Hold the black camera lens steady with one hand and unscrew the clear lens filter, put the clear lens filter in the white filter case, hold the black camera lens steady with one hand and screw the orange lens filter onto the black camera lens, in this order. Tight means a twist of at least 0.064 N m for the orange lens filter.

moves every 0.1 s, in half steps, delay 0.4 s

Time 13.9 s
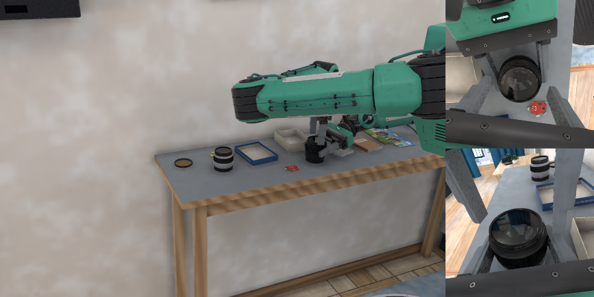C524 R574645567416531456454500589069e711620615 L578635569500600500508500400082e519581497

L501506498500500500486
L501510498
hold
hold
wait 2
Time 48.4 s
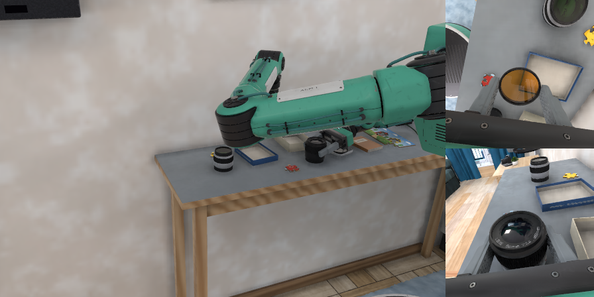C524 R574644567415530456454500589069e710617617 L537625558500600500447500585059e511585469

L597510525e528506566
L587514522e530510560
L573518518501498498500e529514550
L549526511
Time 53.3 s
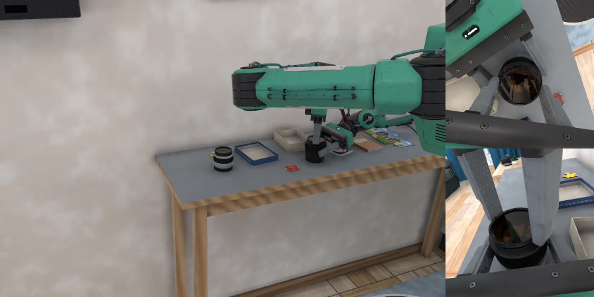C524 R574644567415530456454500589069e710617617 L578636570500600500469500405059e519574499

L500502500500538500500
L500502500500542500500
L500502500500566500500
L500502500500594500500e500480504
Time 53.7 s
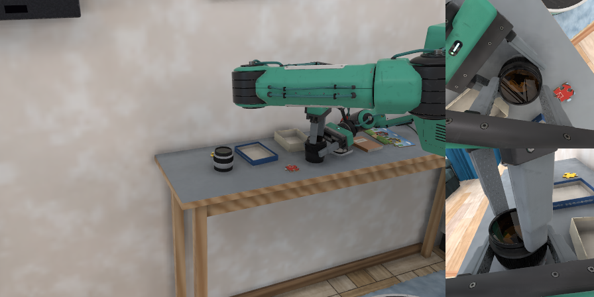C524 R574644567415530456454500589069e710617617 L578636570500600500444500417059e519573499

L500502500500608500500
L500502500502610501500
L501502498502610501500
L501502498500604500500e501482505
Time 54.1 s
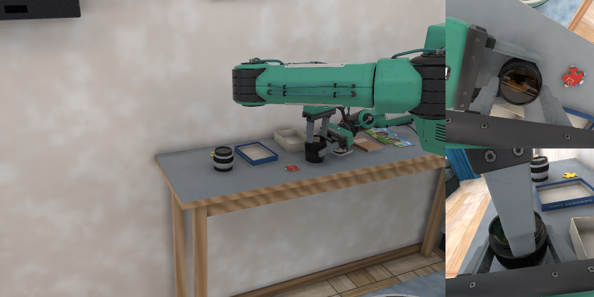C524 R574644567415530456454500589069e710617617 L579636570500600500415500447059e519572500

L500502500500566500500
hold
hold
L500502500500500500500
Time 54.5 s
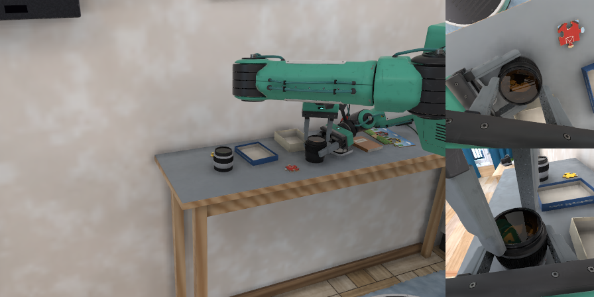C524 R574644567415530456454500589069e710617617 L579636570500600500403500524059e519569500

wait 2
L500502500500500500515
L500502500500500500508
L501502498
hold
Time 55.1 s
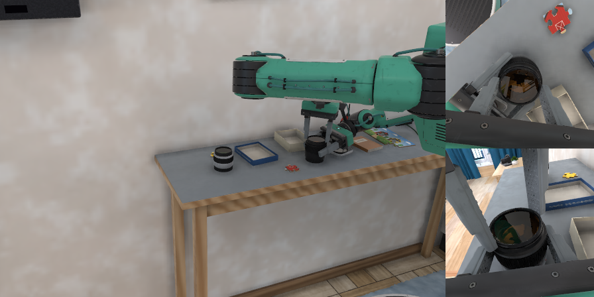C524 R574644567415530456454500589069e710617617 L579636570500600499410500543059e519568501

L501502498502492501500
L501502498502456501500
L499502497500418500500
L499500497500400500500e498502496
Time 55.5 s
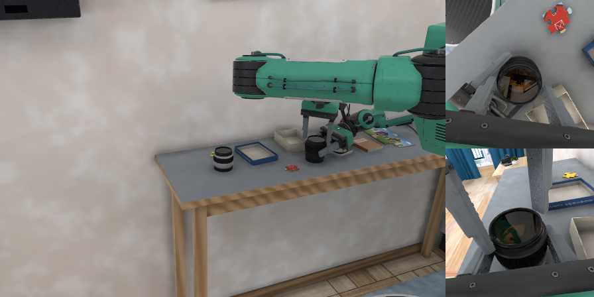C524 R574644567415530456454500589069e710617617 L579636570500600499410500544067e519568501

L501500498500396500500
L501500498500396500500
L501502498500394500500
L501502498500396500500e499506497
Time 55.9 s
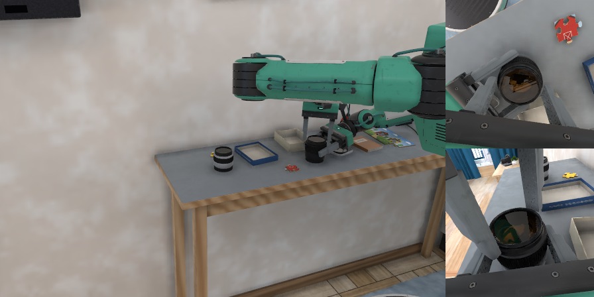C524 R574644567415530456454500589069e710617617 L579637570499600500403499523067e519569500

L501502498500396500500
L498500499499396502500
L499502497499396502500
L501502498500396500500e499504497
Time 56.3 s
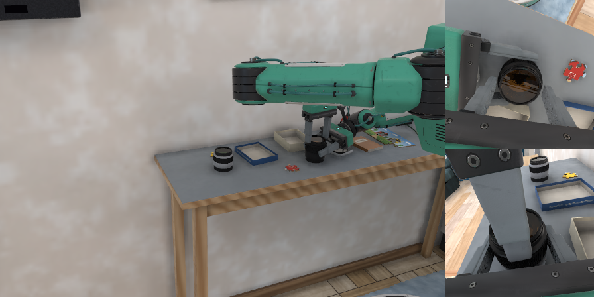C524 R574644567415530456454500589069e710617617 L579636570500600500419500441067e519572500

L501500498500394500500
L501500498499394502500
L501502498499396502500
L501502498500396500500
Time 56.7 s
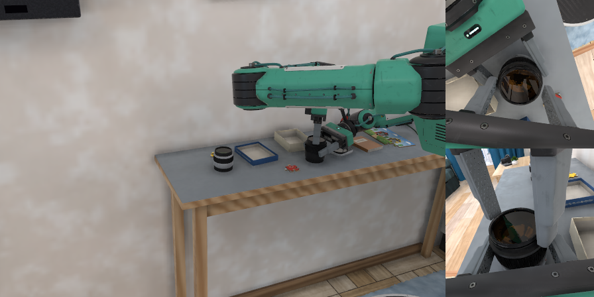C524 R574644567415530456454500589069e710617617 L579636570500600499483500401067e519575499

L498502499500396500500e501508498
L499502497500396500500
L501500498502402501500
L501502498500438500500
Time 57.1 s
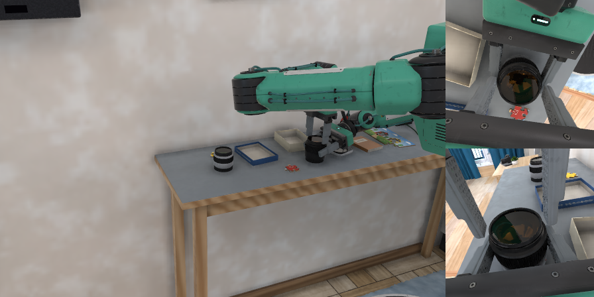C524 R574644567415530456454500589069e710617617 L579636570500600500557499418067e519577499

L501502498500478500500
L501502498500496500500
hold
hold
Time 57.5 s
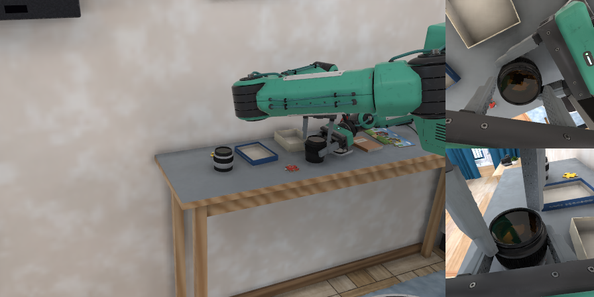C524 R574644567415530456454500589069e710617617 L579636570500600500598500479067e520581498

L501500498500502500488
hold
L500502500500500500500
hold
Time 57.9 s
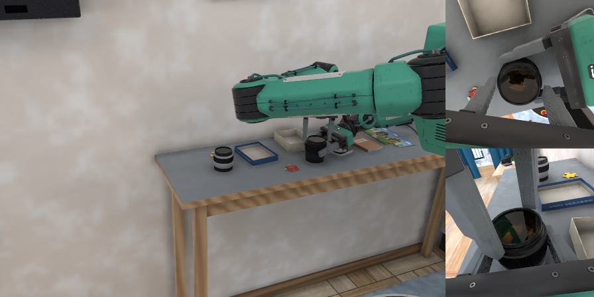C524 R574644567415530456454500589069e710617617 L579636570500600500599500490067e520582498

L501502498500506500500
L501502498500542500500
L501502498500582500500
L501502498500602500500e495474504
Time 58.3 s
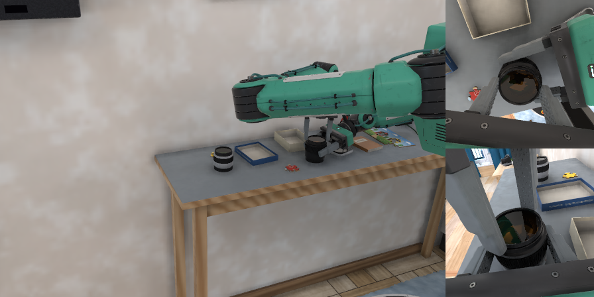C524 R574644567415530456454500589069e710617617 L579636570500600500599500489059e520581498

L501502498500604500500
L501502498501604498500
L500502500501604498500
L500502500500604500500e499476506
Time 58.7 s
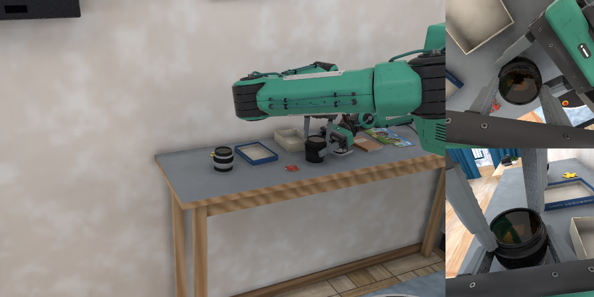C524 R574644567415530456454500589069e710617617 L579636570500600500587500451059e520580498

L500502500500604500500
L500502500500604500500
L500502500500604500500
L500500500500604500500e498478503
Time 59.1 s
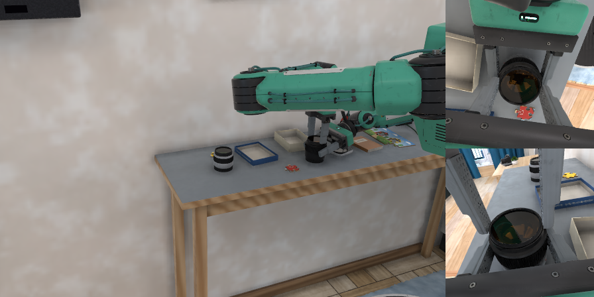C524 R574644567415530456454500589069e710617617 L579636570500600500529500404059e519577499

L500500500501606498500
L500500500501606498500
L500500500500604500500
L500500500503604499500e497476501
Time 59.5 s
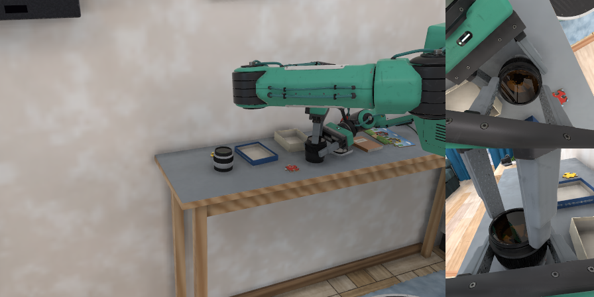C524 R574644567415530456454500589069e710617617 L579636570500600499454499411059e519573500

L500500500503604499500
L500500500501604498500
L500500500500598500500
L500500500500562500500
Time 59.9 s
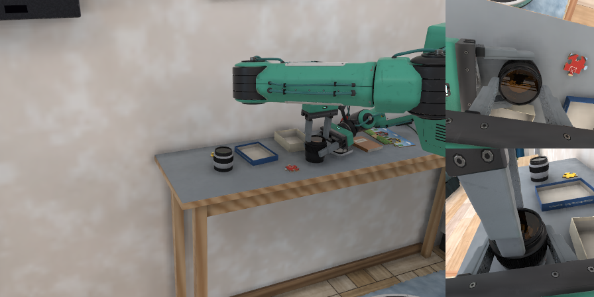C524 R574644567415530456454500589069e710617617 L579636570500600499405499469059e519571500

L500500500501522498500
hold
hold
L500500500500500500515
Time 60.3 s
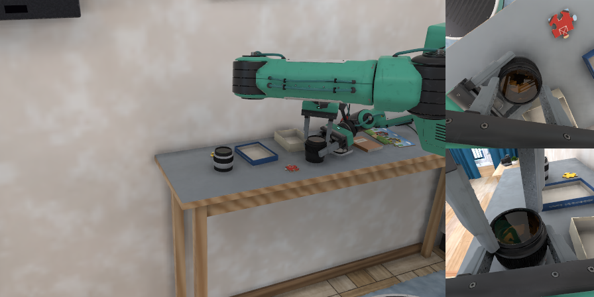C524 R574644567415530456454500589069e710617617 L579636570499600499408499540059e519568501

L500500500500500500508
hold
hold
L500502496500492500500
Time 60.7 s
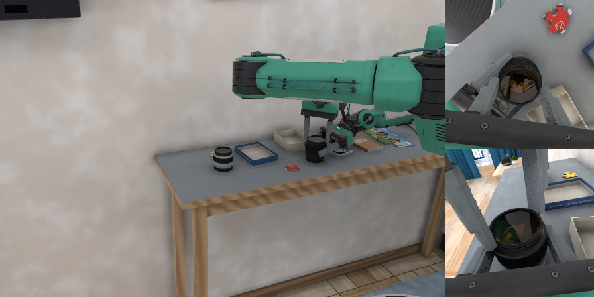C524 R574644567415530456454500589069e710617617 L579636570500600500410500543061e519568501

L502502497500454500500
L501502498500412500500e498502496
L499502497500392500500
L498500499502388501500
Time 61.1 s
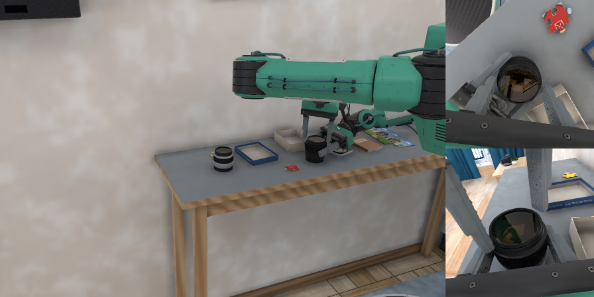C524 R574644567415530456454500589069e710617617 L579636570500600500410500543067e519568501

L501502498502388501500e499508497
L501502498500388500500
L501502498500388500500
L499502497500388500500e499506497
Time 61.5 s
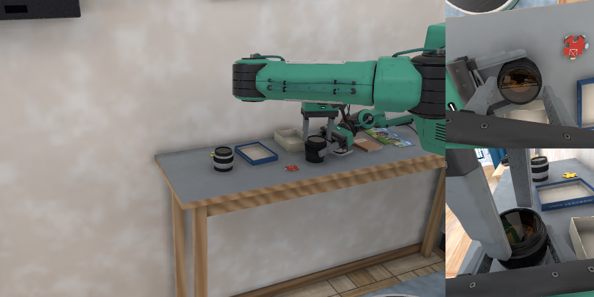C524 R574644567415530456454500589069e710617617 L579636570500600499402500482067e519569500

L499502497499388502500
L501502498499388502500
L501502498500388500500
L501502498500388500500e499506497
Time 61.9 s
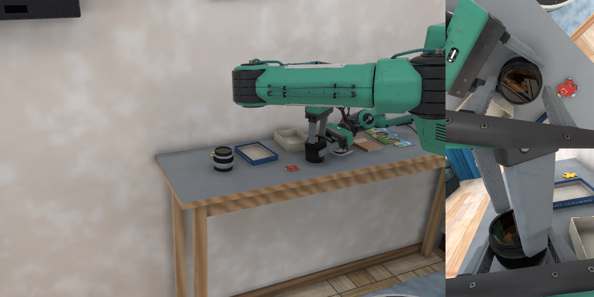C524 R574644567415530456454500589069e710617617 L579636570500600500447500415067e519572499

L501502498500388500500
L501500498500388500500
L499502497500388500500
L498502499500388500500
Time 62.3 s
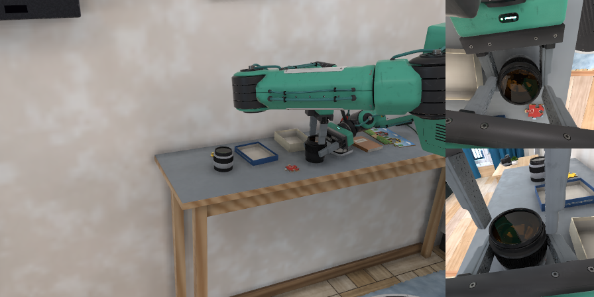C524 R574644567415530456454500589069e710617617 L579636570500600500527500404067e519576499

L501502498500390500500e503512499
L501502498500396500500
L501500498500434500500
L501502498500476500500
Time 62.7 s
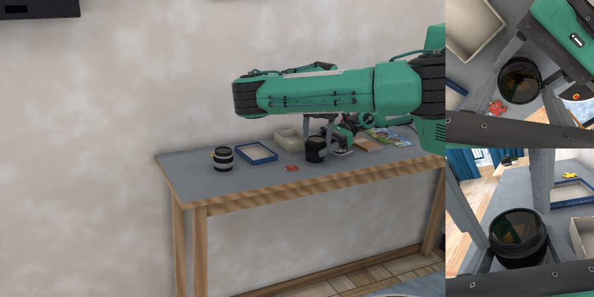C524 R574644567415530456454500589069e710617617 L579636570500600500584500446067e519579498

hold
hold
L499500497500500500500
hold
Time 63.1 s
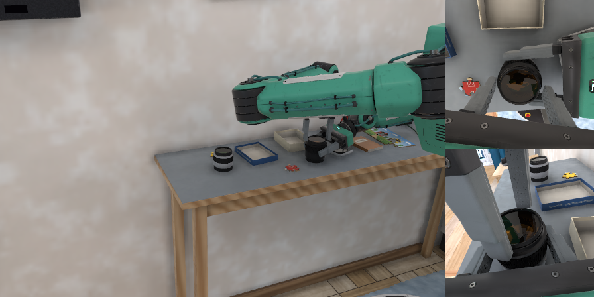C524 R574644567415530456454500589069e710617617 L579636570501600500599499511067e520582497

L501502498500500500488
L501502498
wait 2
L501502498500524500500
L501502498500568500500
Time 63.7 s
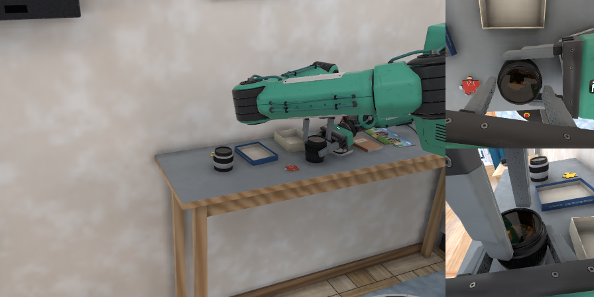C524 R574644567415530456454500589069e710617617 L579636570500600500599500513064e520582498

L501502498500602500500e497476505
L501502498500612500500
L501502498500612500500
L501502498501612498500e495474501
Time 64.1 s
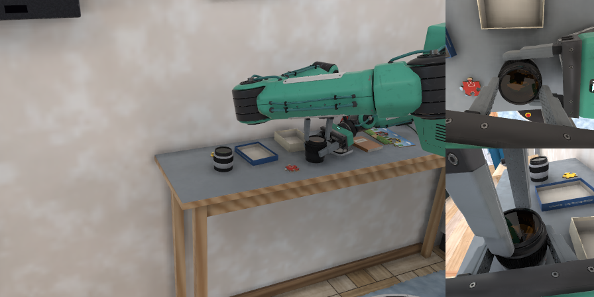C524 R574644567415530456454500589069e710617617 L579636570500600500600500507059e520582498

L501502498501612498500
L501502498500612500500
L499502497500612500500
L499502497500612500500
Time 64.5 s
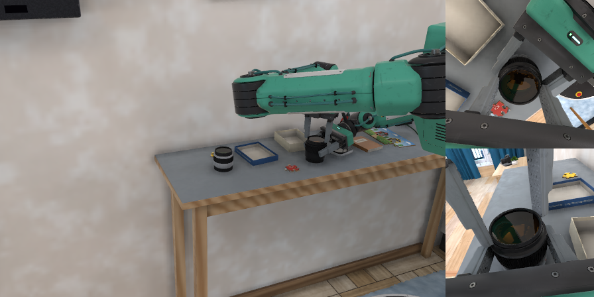C524 R574644567415530456454500589069e710617617 L579636570500600500575500434059e520578498

L499502497500612500500e498478503
L500502500500614500500
L500502500500614500500
L498502499501612498500e500476504
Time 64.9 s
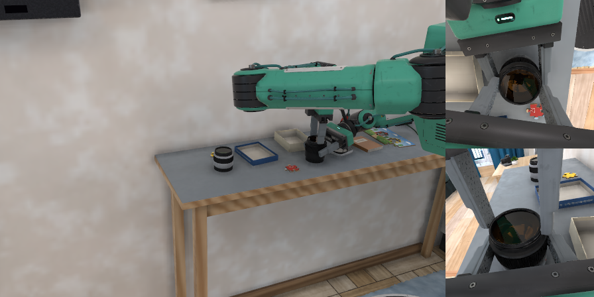C524 R574644567415530456454500589069e710617617 L579636570500600500503500400059e519575499

L498502499501612498500
L500502500500612500500
L500502500500594500500
L500502500501564498500
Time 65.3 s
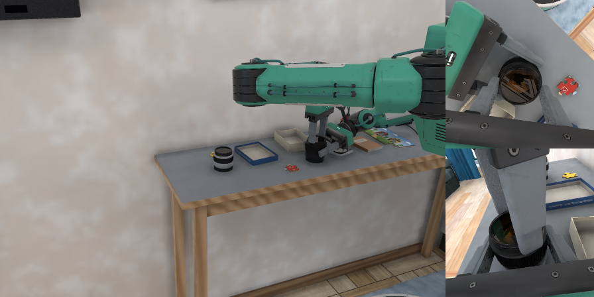C524 R574644567415530456454500589069e710617617 L579636570500600499428499431059e519572500

L500502500503536499500
L499502497501520498500
L499502497500510500500
hold
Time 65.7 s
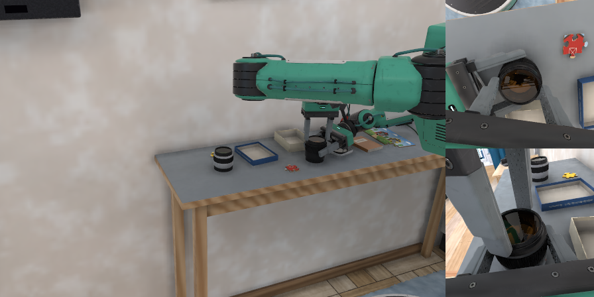C524 R574644567415530457454500589069e710617617 L579636570499600499400499501059e519569501

hold
R501502498500500500500
hold
hold
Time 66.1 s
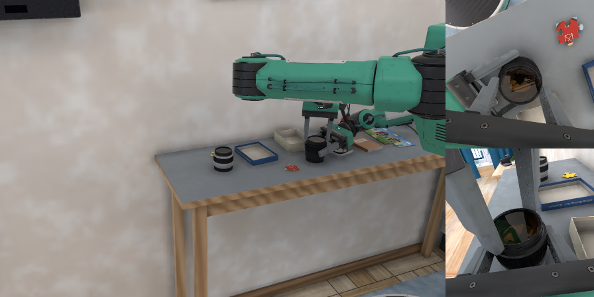C524 R574644567415530457455500589069e710617617 L579636570500600500402500519059e519568500

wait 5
R501502498500500500526 L499502497500500500526
hold
hold
hold
R503498499 L501496498
